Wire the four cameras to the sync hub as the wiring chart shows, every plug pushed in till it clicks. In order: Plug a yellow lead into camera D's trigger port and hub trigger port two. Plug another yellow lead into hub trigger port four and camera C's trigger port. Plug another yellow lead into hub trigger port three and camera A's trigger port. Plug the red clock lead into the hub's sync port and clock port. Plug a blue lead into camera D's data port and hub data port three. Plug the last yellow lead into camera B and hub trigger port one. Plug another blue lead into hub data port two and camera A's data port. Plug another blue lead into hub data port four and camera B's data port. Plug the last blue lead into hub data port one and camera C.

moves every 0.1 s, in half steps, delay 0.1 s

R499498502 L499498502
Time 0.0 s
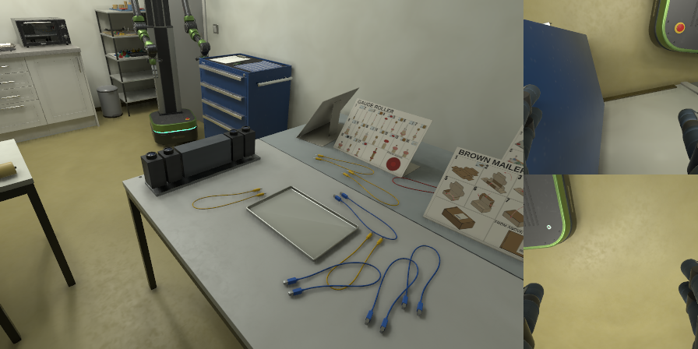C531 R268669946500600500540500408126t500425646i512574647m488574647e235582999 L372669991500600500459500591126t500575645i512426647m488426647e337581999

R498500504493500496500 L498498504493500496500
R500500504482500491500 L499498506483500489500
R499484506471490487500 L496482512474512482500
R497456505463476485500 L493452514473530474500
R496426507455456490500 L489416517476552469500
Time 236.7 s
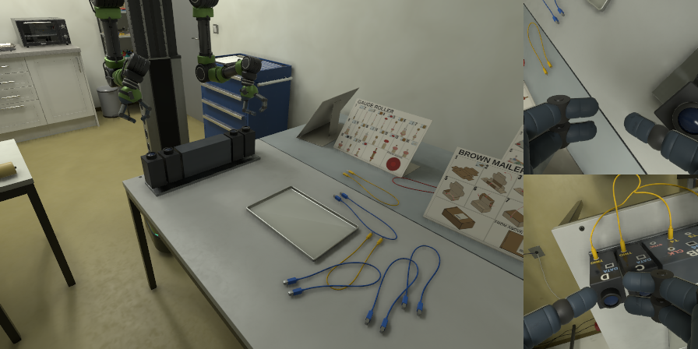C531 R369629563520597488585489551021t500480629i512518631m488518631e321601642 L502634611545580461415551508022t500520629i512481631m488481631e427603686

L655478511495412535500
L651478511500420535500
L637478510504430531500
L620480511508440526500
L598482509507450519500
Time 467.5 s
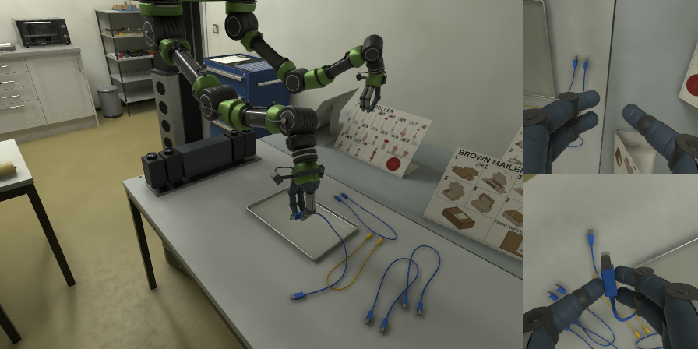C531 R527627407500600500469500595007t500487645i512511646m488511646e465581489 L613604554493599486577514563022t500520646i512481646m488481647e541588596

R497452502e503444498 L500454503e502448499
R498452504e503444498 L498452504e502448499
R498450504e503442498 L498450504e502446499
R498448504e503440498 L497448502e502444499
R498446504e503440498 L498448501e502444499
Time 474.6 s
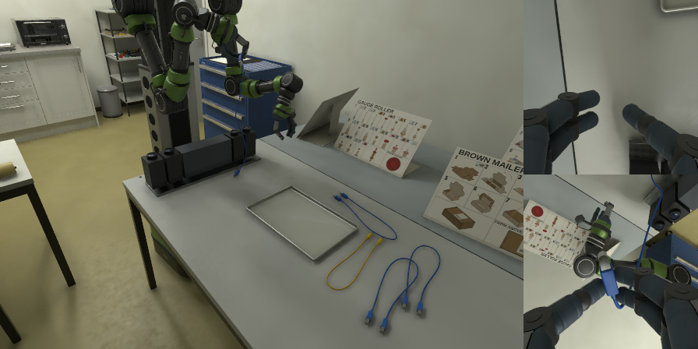C531 R481555538542573554409531529006t500488644i512511646m488511647e414597540 L530648575518598503417516447022t500520646i512481646m488481647e471607639

R514498567500482500500t500505499m500495498 L481518510
R513498560500484500500 L491506506503490503500
R513498548500486500500
R511498537501488501500t500506498
hold
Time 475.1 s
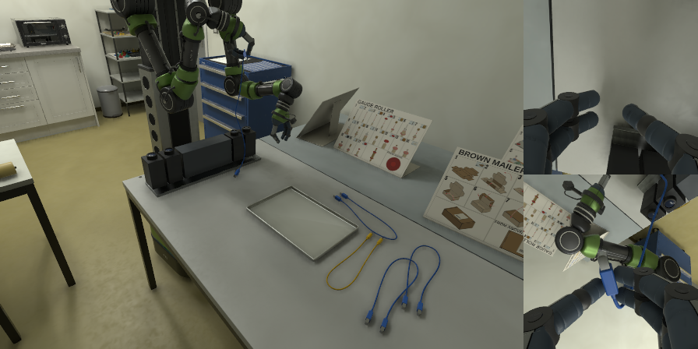C531 R484555552534573559406531516007t500487645i512511646m488511647e418597545 L526652577509599510425514435022t500520646i512481646m488481647e470607640

R501498510
R497498503501500499500
hold
hold
hold
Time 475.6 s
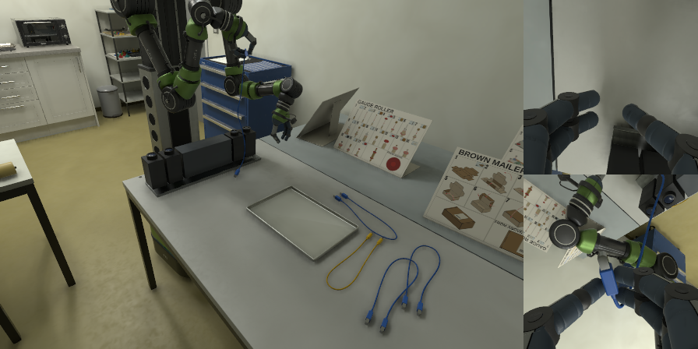C531 R485555555532573561406531514007t500487645i512511646m488511647e419596545 L526652577509599510425514435022t500520646i512481646m488481647e470607640

R499500501
hold
hold
hold
hold
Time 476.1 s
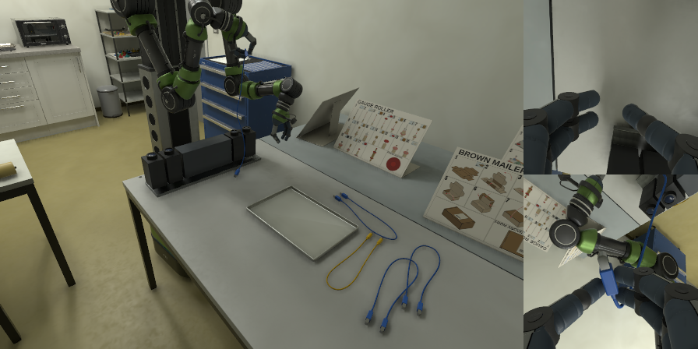C531 R485555555532573561406531514007t500487645i512511646m488511647e419597545 L526652577509599510425514435022t500520646i512481646m488481647e470607640

R506504486501504504500
R516508468501508507500
R526516441503518511500
R531522420500526514500
R536528399495540518500
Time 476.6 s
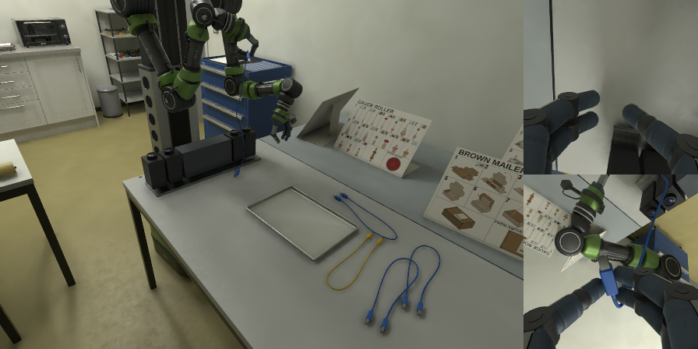C531 R488556550532573560405527518007t500487645i512511646m488511647e420596544 L526652577509599510425514435022t500520646i512481646m488481647e470607640

R539530385488550520500t500507497i500494498m500493497
R543530378483558522500t500508497
R545530376478562524500t500509496i500493498m500492497
R552532378475564532500 L499500501
R559538382475562538500i500493497
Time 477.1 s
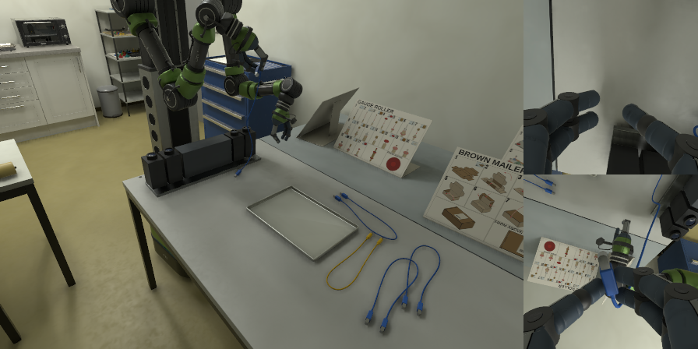C531 R497563524539583541415515550006t500487645i512511646m488511646e423592539 L526652577509599510425514435022t500520646i512481646m488481647e470607640

R568544389477556548500
R573552394481550555500
R563564398488544562500
R541576405495536564500
R496590424499530551500
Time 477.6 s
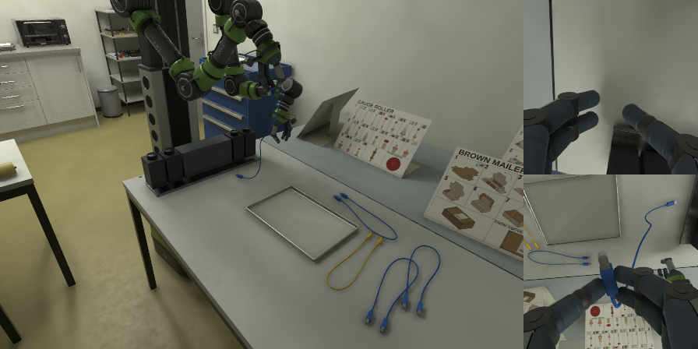C531 R512575498516597516439497579006t500488644i512511646m488511647e439580536 L526652577509599510425514435022t500520646i512481646m488481647e470607640

R451598444501526535500
R416604465503526517500
R401602478504528507500t500507497i500494498m500493497
R396602490507536499500t500505498i500495498m500494498
R397602497510546493500
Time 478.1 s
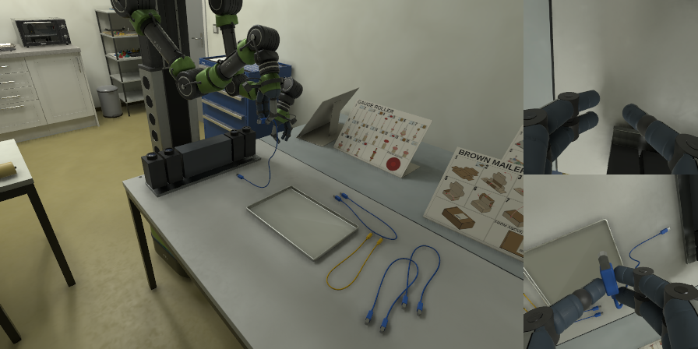C531 R504594486494598517458482589006t500488644i512511646m488511647e436581534 L526652577509599510425514435022t500520646i512481646m488481647e470607640

R398604504513560487500t500506498
R399604508514572483500 L499500499
R402604514517582481500 L487500493
R406604518517590481500 L473502481499502501500
R411604520517594483500 L448504464496502504500
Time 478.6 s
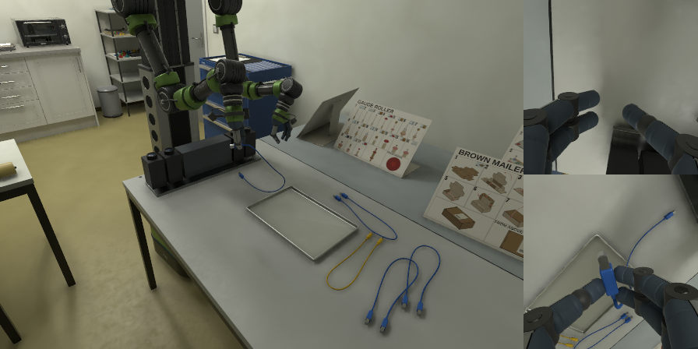C531 R482617486511596525497475597006t500487645i512511646m488511647e414597542 L526652576509599510425514435022t500520646i512481646m488481647e470607640

R413606517516594488500 L426510449494502506500
R419610511513588496500t500508497i500494498m500493497 L405514433493502507500
R425616506508578506500t500509497i500493498m500492497 L391516425490502507500
R434624500501564518500t500509496i500493497 L390518423490502507500
R441628499495550530500t500506498i500495498m500494498 L398518429491502508500
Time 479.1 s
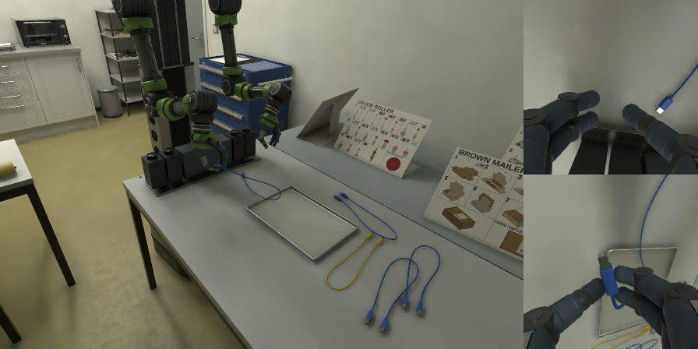C531 R462643489537591517560462570006t500488645i512511646m488511647e396606555 L509655564506600507424509436022t500520646i512481646m488481647e467608639

R446628496492538538500 L413518439493502507500
R449626496491530542500t500507497i500494497m500493497 L429520449493502507500
R452618496489524544500t500509497i500493498m500492497 L445524464
R456610498489518541500t500509496i500492497 L461524474494500503500
R469594499491510531500 L479516487
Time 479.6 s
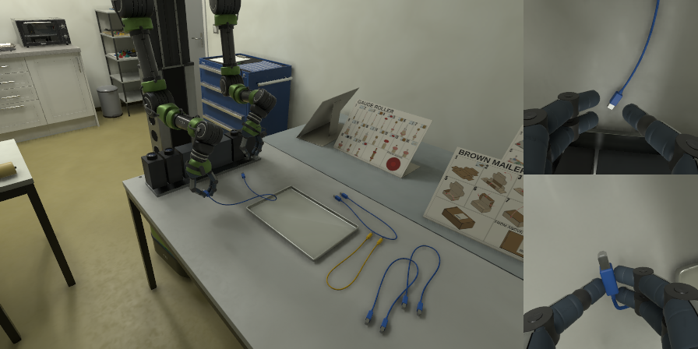C531 R450672488515599504586485549006t500488645i512511646m488511647e396606556 L491659551501600502422502437022t500520646i512481646m488481647e464608638

R482578501494506520500 L490508496497500503500
R493560501
R496542501i500493497
R499524501t500505498i500496498m500496498
Rt500497500i500504499m500503499
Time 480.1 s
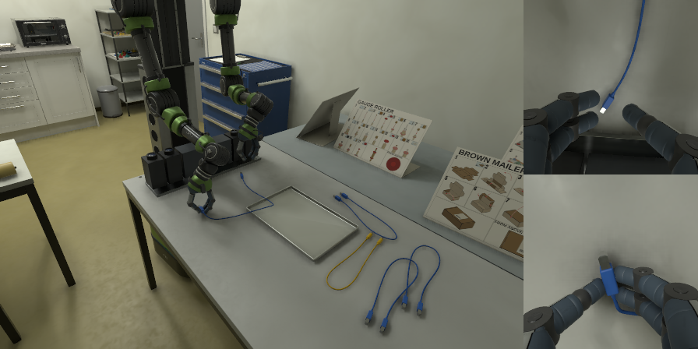C531 R445689488500600500590500545006t500488644i512511646m488511647e402604552 L488662549500600500422500437022t500520646i512481646m488481647e464608638

Rt500492501i500509500m500508500
Rt500491501i500509500m500509500
Rt500493501i500507501
Rt500497500m500503500
Ri500501500
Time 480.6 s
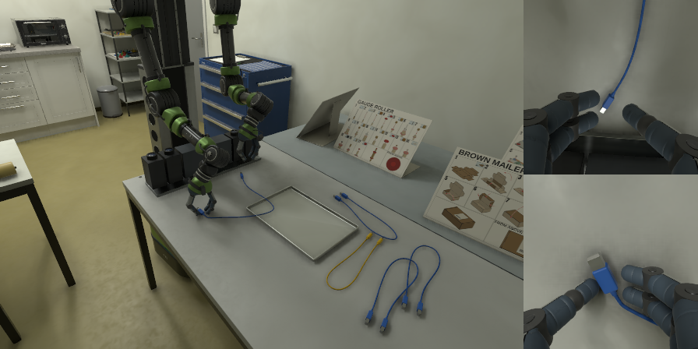C531 R445691488500600500589500545023t500479645i512519646m488519646e402604551 L488662549500600500422500437022t500520646i512481646m488481647e464608638

hold
Rt500501500
R499496501
R499482501
R499466501
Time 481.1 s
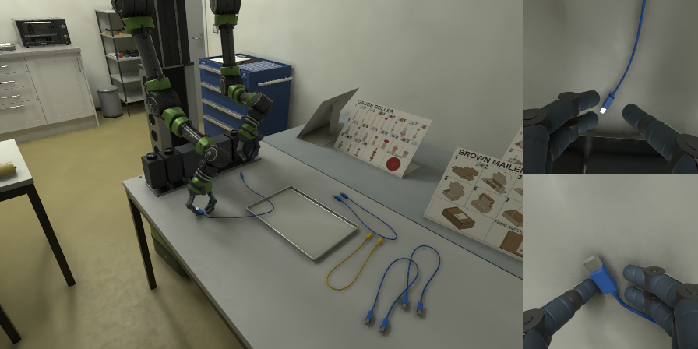C531 R445691488500600500589500545024t500479645i512520646m488520646e402604551 L488662549500600500422500437022t500520646i512481646m488481647e464608638

R499456501
R500452500
R500452500
R500454503
R500468503
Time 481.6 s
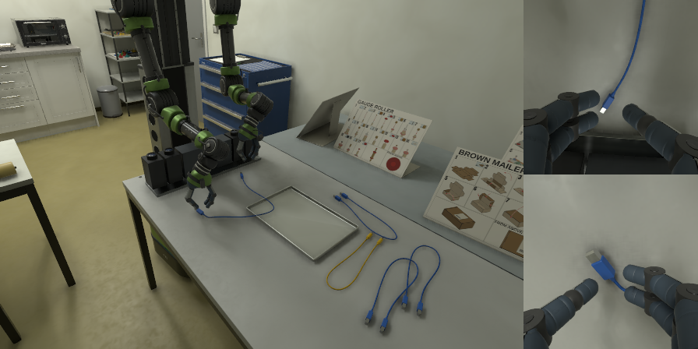C531 R445682487500600500589500545024t500479645i512520646m488520646e400605553 L488662549500600500422500437022t500520646i512481646m488481647e464608638

hold
hold
hold
hold
hold
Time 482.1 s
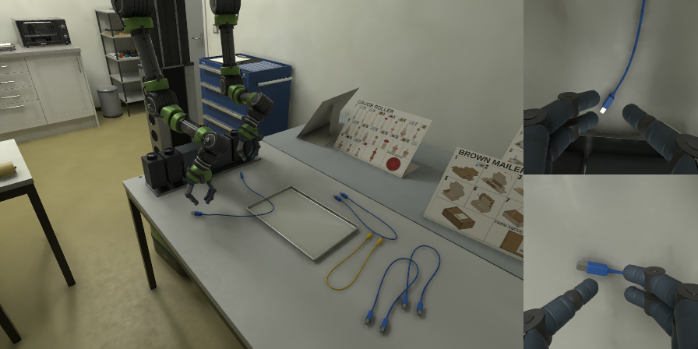C531 R445678488500600500589500545024t500479645i512520646m488520646e399605554 L488662549500600500422500437022t500520646i512481646m488481647e464608638

hold
R500498500
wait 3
R499498501501512499500i500501500 L496506507500508500500
R500498503501524499500t500503499i500498499m500498499 L493518513500518500500
R500498500503544497500t500501500i500499500m500499500 L487534521500532500500
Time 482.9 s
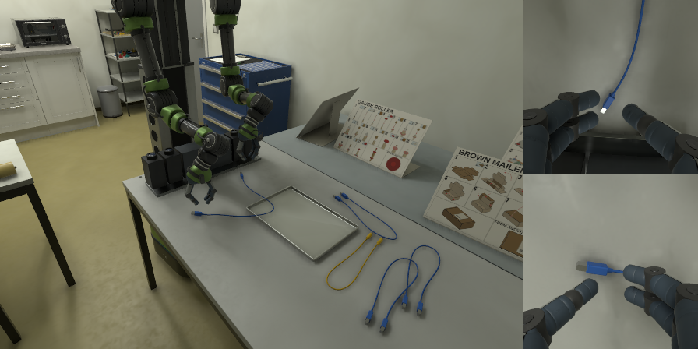C531 R445678487501600500591499541024t500479645i512520646m488520646e400605554 L488662549500600500421500439022t500520646i512481646m488481647e464608638

R496500499501560496500t500503499i500498500m500498500 L481546524500544500500
R493500496500574489500t500506498i500496499m500495499 L475554526500552500500
R492500497495584483500t500509497i500493498m500493498 L474558528500552500500
R490500498489588474500t500497502i500501501m500501501 L475558526500540500500
R492500500486590469500t500494502 L480556522500526500500
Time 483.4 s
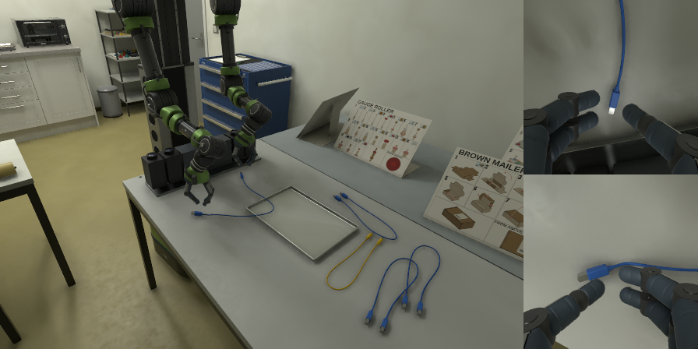C531 R445678487508600497599492492011t500487643i512515645m488514645e401604550 L484673554500600500405500469022t500520646i512481646m488481647e464608638

R492500500489592469500 L486548517
R493500498495594472500 L493540510
R494500497500594477500m500501500 L499524504
R496502499506594483500
R497502497512590489500
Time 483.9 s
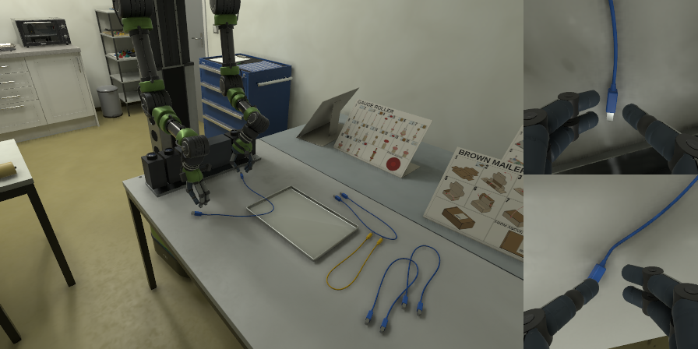C531 R444679486520596480567472431022t500480645i512519647m488519647e394606554 L481682557500600500403500477022t500520646i512481646m488481647e463608638

R497502497514582495500
R497504497516568499500
R497508497517554503500
R497518497517532506500
R497524497515514507500
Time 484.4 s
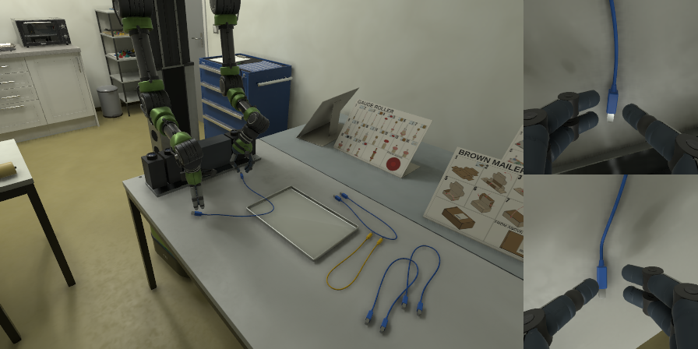C531 R443680485511598482519480404022t500480645i512519647m488519647e394605550 L481682557500600500403500476022t500520646i512481646m488481647e464608638

R497520500511502506500
hold
hold
hold
L503506503497502511500t500497500i500503500m500503500
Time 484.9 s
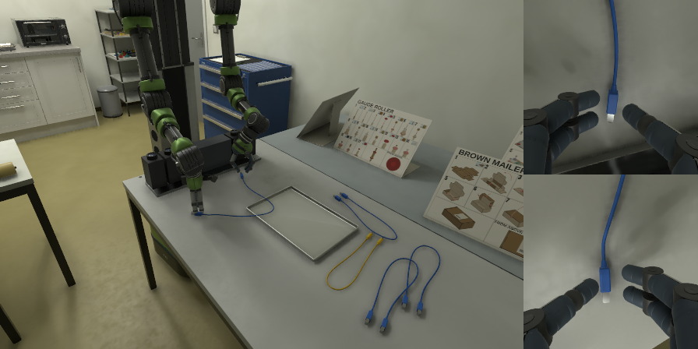C531 R443684485507599488517487402022t500480645i512519647m488519647e397603545 L481683557500600500403500476022t500520646i512481646m488481647e463608638

L507516504494502523500t500495498i500503499m500504499
L510522504492502530500t500497500i500503500m500503500
L511522503491500531500t500495498i500504499m500504498
L511522503491500531500t500501501i500501501m500500501
L510522504492502530500t500501501
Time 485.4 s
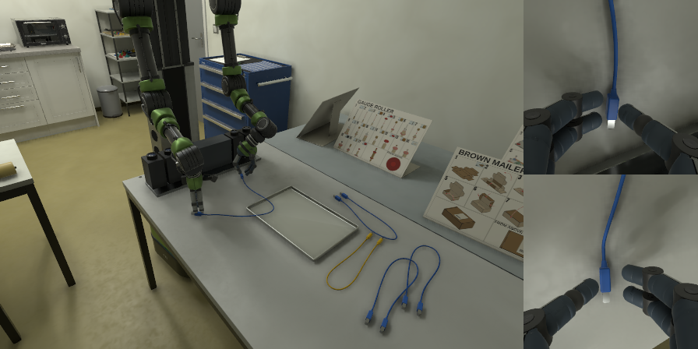C531 R443684485507599488517487402022t500480645i512519647m488519647e397603545 L483686557483598496404482478013t500515644i512485646m488485646e467607634

L507518504495502521500t500502501m500499501
L503512503
L496508501
L492504500
L487504498
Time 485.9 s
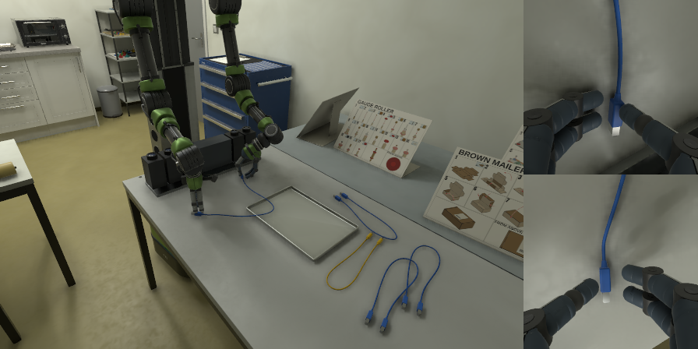C531 R443684485508599488517487402022t500480645i512519647m488519647e397603545 L483689557471595493407470479015t500517645i512484647m488485647e472605630

L486504500
L486504500
L489504500
L489504500500500497500
L489504500502500493500
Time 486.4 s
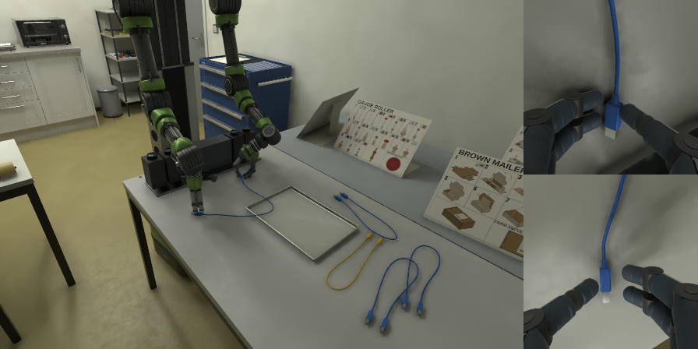C531 R443684485507599488517487402022t500480645i512519647m488519647e397603545 L481690556471596493407470479016t500518645i512485647m488485647e471605630

L489504500505500485500i500499500m500499500
L489504500505500476500t500499500
L490504501506498469500i500498500
L493504501508498468500i500503500m500503500
L496504501505500473500t500501500
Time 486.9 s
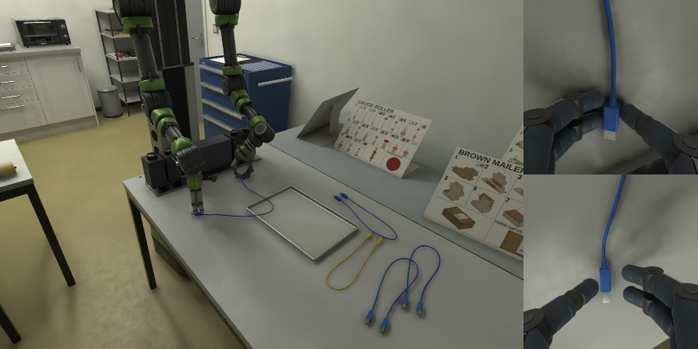C531 R443684485507599488517487402022t500480645i512519647m488519647e397603545 L479691556486599496404486478014t500517645i512485646m488485646e467606633

L497502503505500482500i500504501m500504501
L499502504502500490500i500504501m500504501
Li500504500m500504500
Li500505500m500499500
L497502503i500505500
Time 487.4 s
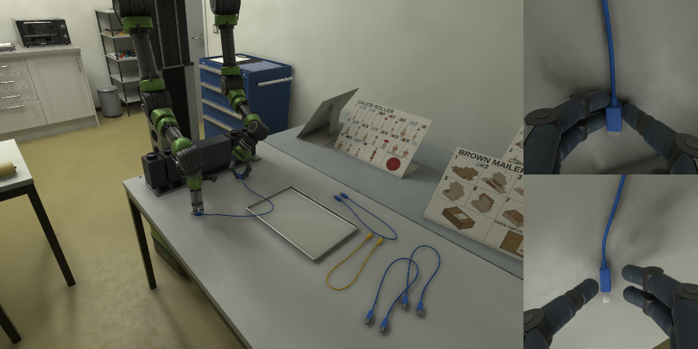C531 R443684485507599488517487402022t500480645i512519647m488519647e397603545 L480691556497600499403497478011t500519646i512491647m488490647e465607635

Lt500496499i500502499m500502499
Lt500490496i500505497m500508497
Lt500484493i500510495m500513495
Lt500483493i500512495m500513495
Li500512495
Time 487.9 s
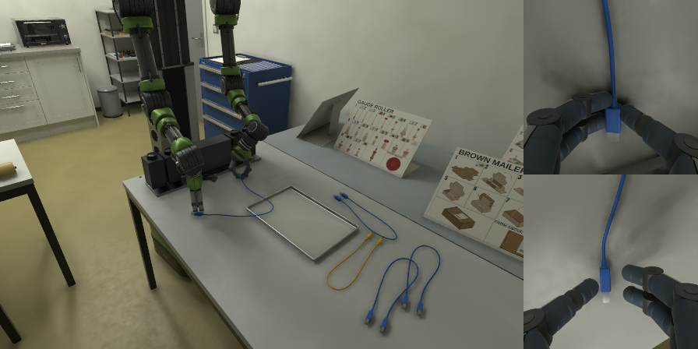C531 R443684485508599488517487402022t500480645i512519647m488519647e397603545 L479691556497600499403497478008t500516644i512492646m488490646e465607635

R501502501503502503500
R504510501508506506500
R506518503517510509500
R503526503520510512500
R500528500517508509500
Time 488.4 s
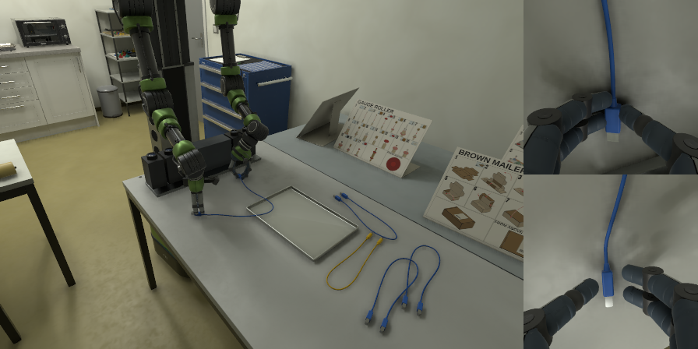C531 R443686485503600494514494401022t500480645i512519647m488519647e400602542 L479691556497600499403497478007t500516644i512493646m488490646e465607635

R499528501
R498522510504506501500
R501512530501516501500
R505504548500526500500
R506500558500530500500
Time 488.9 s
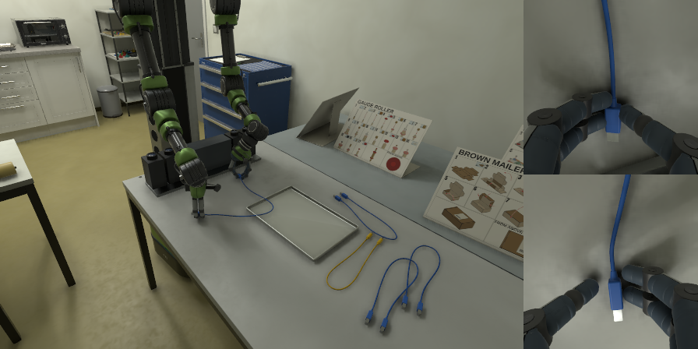C531 R444691487500600500506500400022t500480645i512519647m488519647e403599535 L479691556497600499403497478007t500516644i512493646m488490646e465607635

R506500561500532500500
R506500561500532500500
R507500560500534500500i500499500
R507500560501534499500
R509500558501534499500
